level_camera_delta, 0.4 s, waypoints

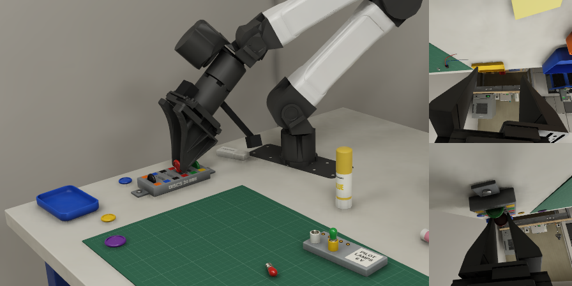R -81 464 1152, -63 66 -41, 54 0 -84, 23. L 408 371 595, -59 75 -29, 28 -15 -95, 75. Camera 1296, -2 35 94, 100 5 0

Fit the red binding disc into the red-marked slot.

R498501500500500501499
